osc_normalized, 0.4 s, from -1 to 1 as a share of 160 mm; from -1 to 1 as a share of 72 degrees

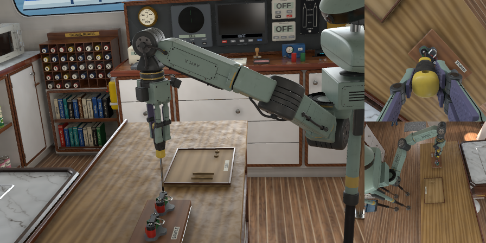R 728 191 247, -1 1 -100, -63 78 1, 31. Base. Camera 584 1419 685, 6 -95 -31, -100 -4 -7

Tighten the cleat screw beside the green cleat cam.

[-0.007, -0.008, 0.005, 0.003, -0.008, 0.679, 1.00, 0.000, 0.000, 0.000]
